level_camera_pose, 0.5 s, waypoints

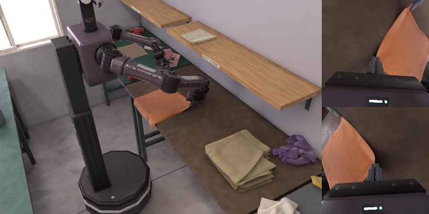R 118 1141 1559, -24 82 52, 94 33 -8, 2. L -23 1142 1834, 28 82 -51, -49 -33 -81, 1. Base. Camera 1176, -4 59 80, 100 7 0
R529785640476582552594533492002 L494786709528582449451467419001 B500500500

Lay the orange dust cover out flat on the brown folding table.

R534786640477582553593534489000 L498786711529582450454467418000
